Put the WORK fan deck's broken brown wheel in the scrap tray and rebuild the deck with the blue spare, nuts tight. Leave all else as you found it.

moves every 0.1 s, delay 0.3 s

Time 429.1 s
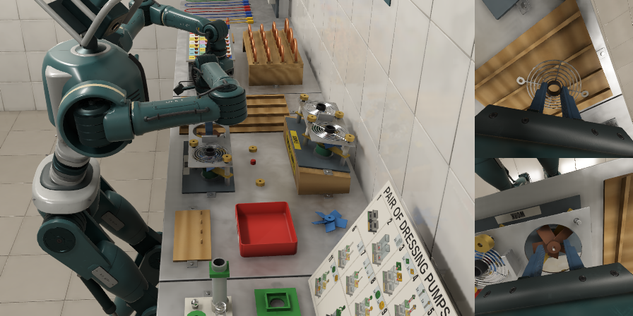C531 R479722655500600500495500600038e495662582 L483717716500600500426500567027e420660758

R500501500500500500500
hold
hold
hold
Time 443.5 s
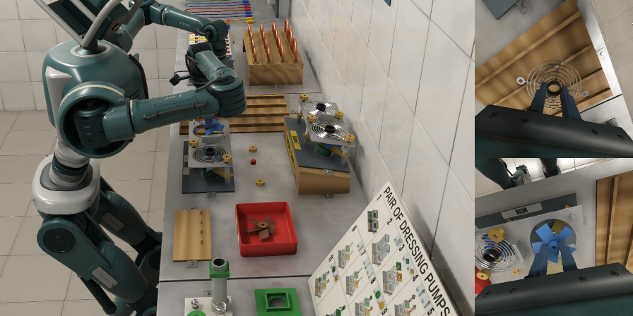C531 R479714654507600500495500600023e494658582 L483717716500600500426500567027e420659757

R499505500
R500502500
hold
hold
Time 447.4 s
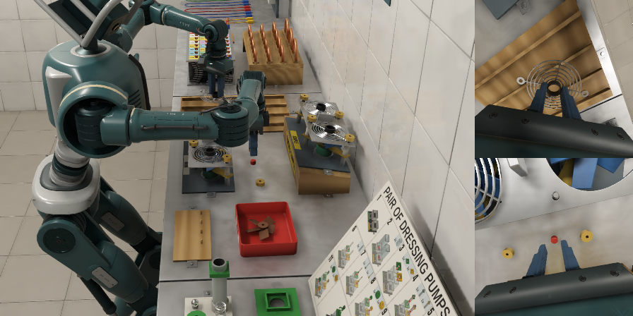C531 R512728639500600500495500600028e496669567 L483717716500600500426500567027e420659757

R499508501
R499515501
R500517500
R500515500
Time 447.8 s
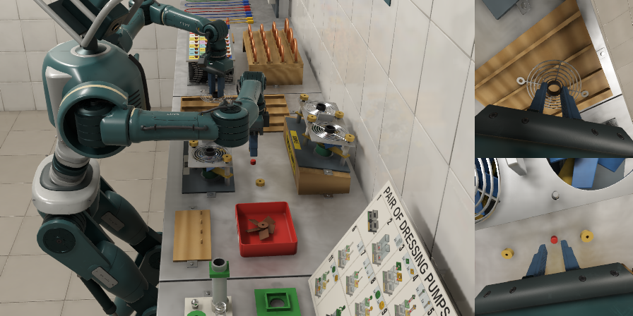C531 R512729640501600500495500600028e496669567 L483717716500600500426500567027e420659757

R500510500
R500504500
R499502500
hold
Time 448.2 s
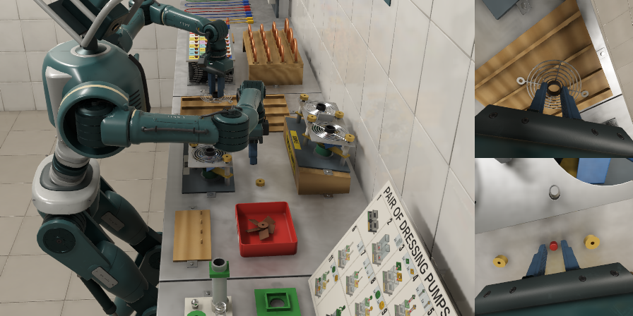C531 R512736640501600500495500600028e496673567 L483717716500600500426500567027e420659757

R500500500
hold
R500500500500500501472
hold
R500500500500500500500
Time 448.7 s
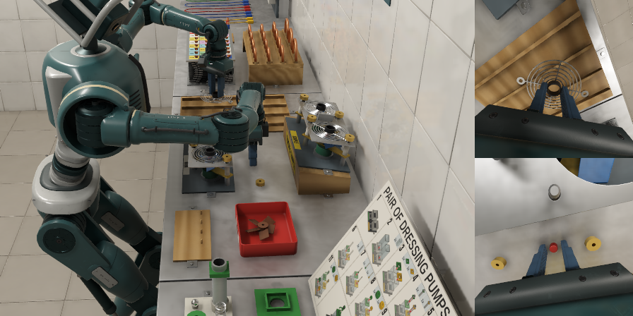C531 R512736640501600500495500600028e496673567 L483717716500600500426500567027e420659757

hold
hold
hold
hold
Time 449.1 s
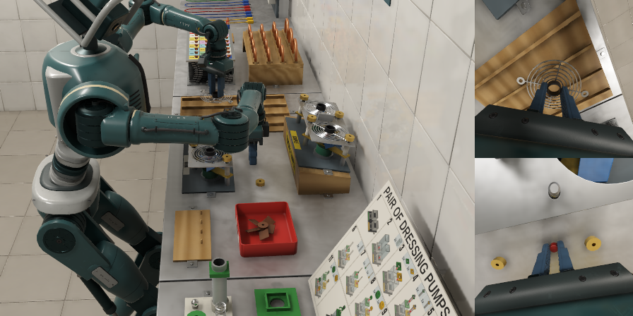C531 R512736640500600500495500600015e496673567 L483717716500600500426500567027e420659757

hold
R500490500
R500477500
R500463500
R498453501
R490449505
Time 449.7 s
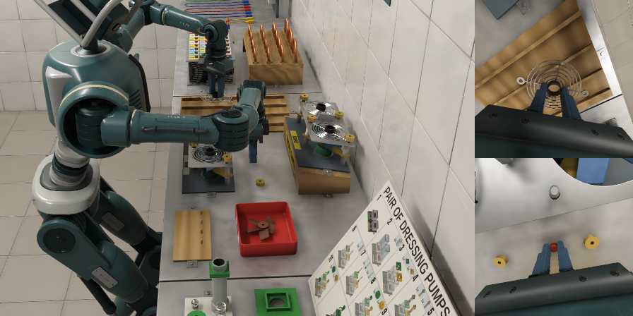C531 R512729640500600500495500600015e496671567 L483717716500600500426500567027e420659757

R479452510e498472508
R464468517e498479515
R452485523e498488520
R449496524
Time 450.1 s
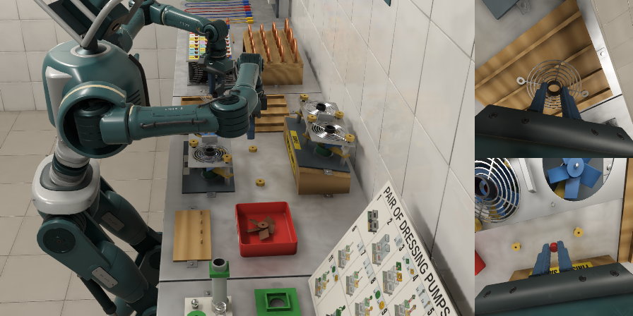C531 R505708643500600500495500600015e495659568 L483717716500600500426500567027e420659757

R452501522
R463510517
R476518511
R489517505
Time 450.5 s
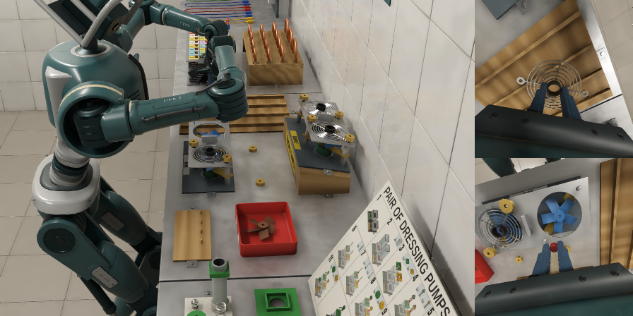C531 R486706652500600500494500600015e494656578 L483717716500600500426500567027e420659757

R497512501
R500507500
R500504500
hold
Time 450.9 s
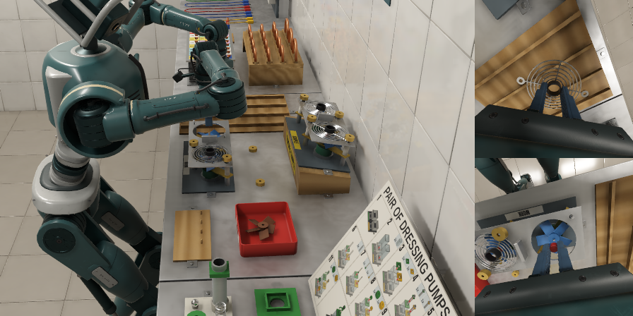C531 R479713654500600500494500600015e494659582 L483717716500600500426500567027e420659757

hold
hold
R501503500
R501505500
R501506500
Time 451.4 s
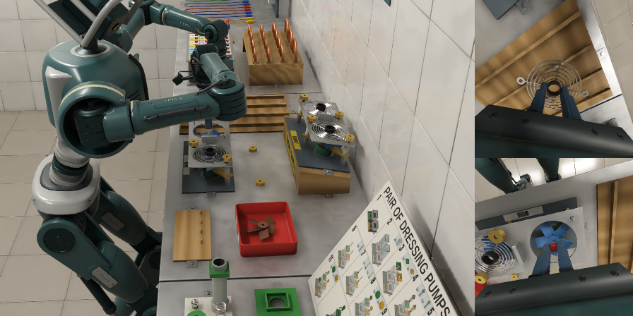C531 R479714655500600500494500600015e494659582 L483717716500600500426500567027e420659757

R500507500
R500507500
R500506500
R500505500
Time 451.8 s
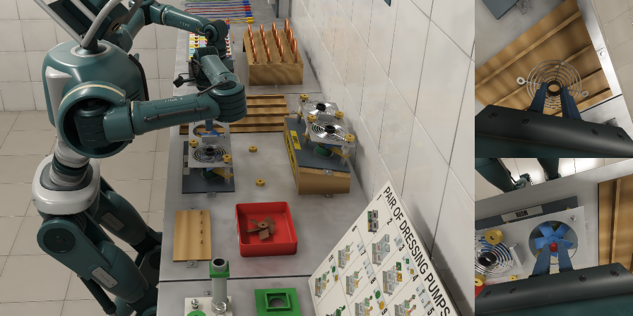C531 R479717655500600500495500600015e494661582 L483717716500600500426500567027e420659757

R500504500
R500503500
hold
hold
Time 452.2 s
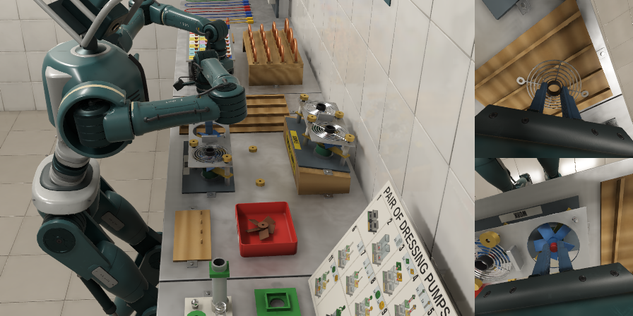C531 R479719654499600500494500600015e495662582 L483717716500600500426500567027e420659757

R500503500
R500505500
R500506500
R500509500
R500511500500500500500
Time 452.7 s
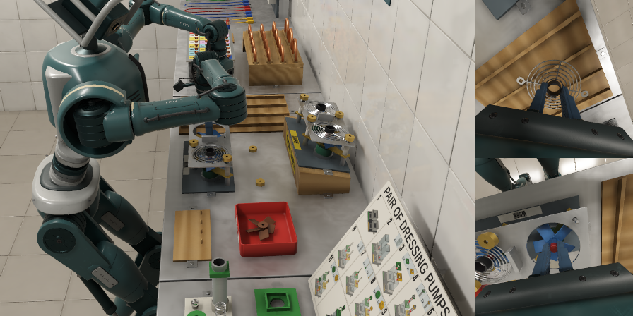C531 R479720654500600500495500600015e495662582 L483717716500600500426500567027e420659757

R500513500
R500514500
R500515500
hold
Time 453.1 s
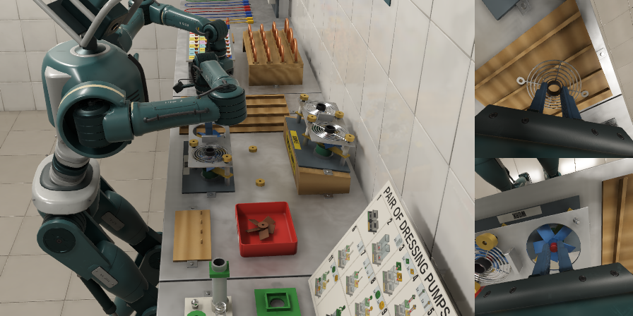C531 R479720654500600500495500600015e495662582 L483717716500600500426500567027e420659757

hold
R500511500
R500507500
R500503500
R500499500
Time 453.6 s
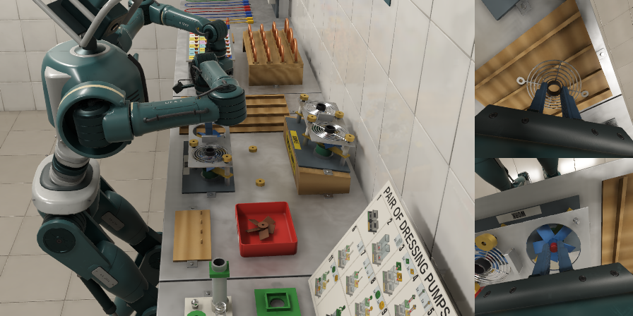C531 R479720654501600500495500600015e495662582 L483717716500600500426500567027e420659757

R500498500
R500497500
hold
hold
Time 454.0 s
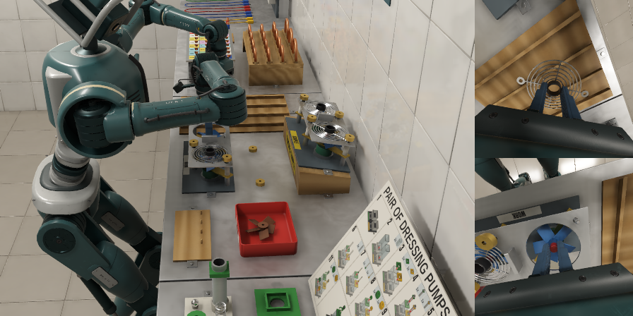C531 R479720654500600500495500600015e495662582 L483717716500600500426500567027e420659757

R500497500500500500513
hold
hold
hold
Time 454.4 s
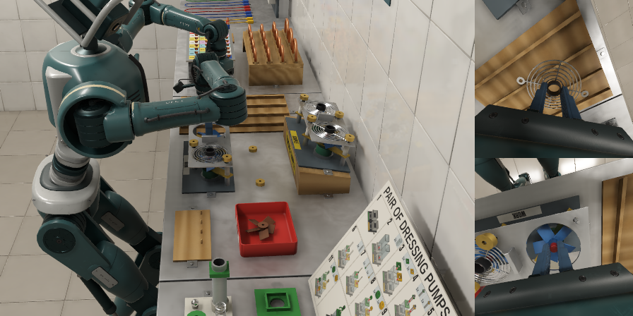C531 R479719655500600500495500600020e495662582 L483717716500600500426500567027e420659757

R500496500
R500487500
R501477499500500500506 L500495499
R504470496 L500485498
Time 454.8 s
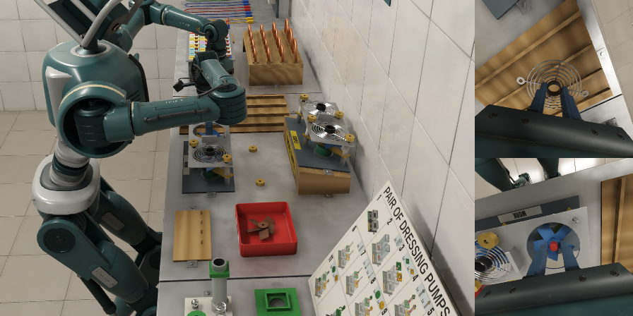C531 R479718654500600500495500600028e495662582 L483717716500600500426500567027e420659757

R511474487 L500476490
R520487475 L499470476
R528496465 L498475461
R534500457 L497487449
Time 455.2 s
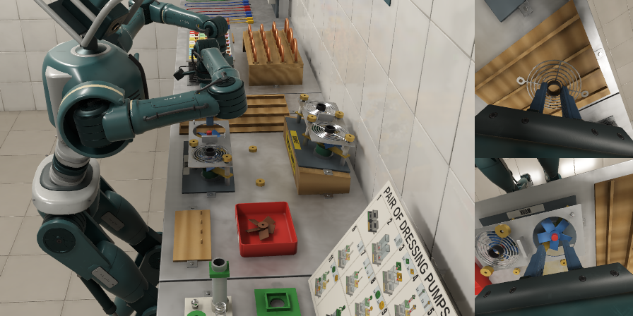C531 R481707652500600500494500600034e494656578 L483711714500600500426500567027e421658757

R537500454 L496496443499500500500
R538500454 L496499441e539481477
R537504455 L496500441e541479471
R536510455 L496500441e542481466
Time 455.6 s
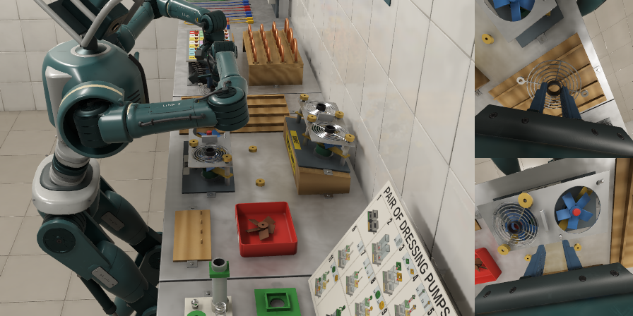C531 R496706634500600501494499600034e495657560 L481704693500600501426499567027e434651752

R531521461 L497500442e540484463
R524534470 L497500446
R515539481 L497504457
R507534492 L498511472
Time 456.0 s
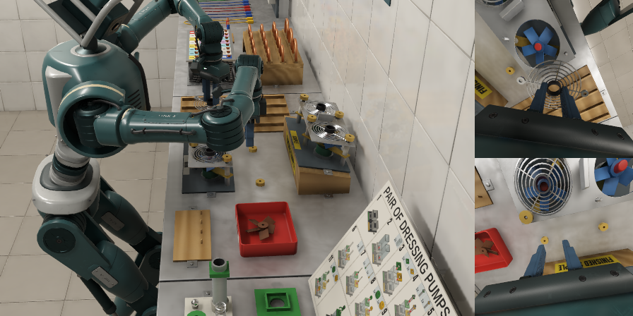C531 R512711615500600501495499600034e492661544 L480704667500600500426499567027e453642737

R502524498 L500514485
R501514500 L500511495500500499500
R500508500500500500500 L500507499
R500504500 L500504500
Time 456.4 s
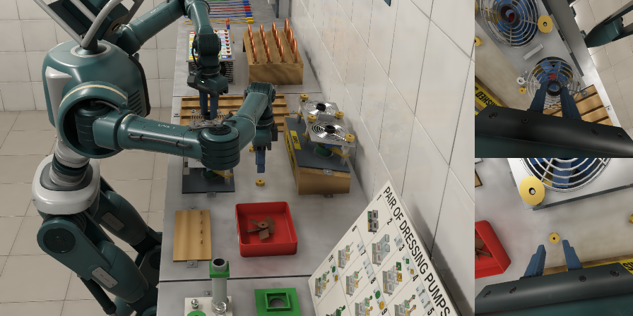C531 R516725610500600500495500600034e491669540 L479708654499600500426500567027e462641726

hold
hold
hold
hold
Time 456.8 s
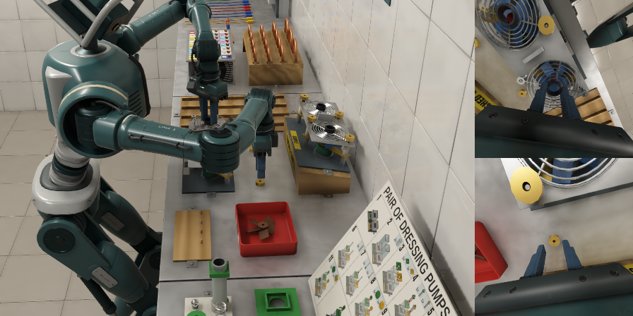C531 R516728610500600500495500600034e491670540 L479710653500600500426500567027e463642726

L500502500
L500505500
L500506500
L501506500
L500505500
L500503500
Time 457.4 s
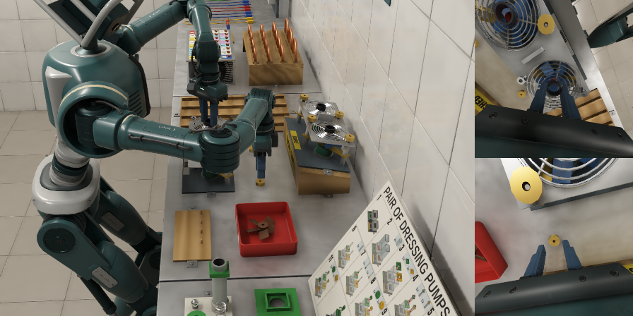C531 R516728610500600500495500600034e491670540 L479712653500600500426500567027e463643726

hold
hold
hold
R499508501 L500504500
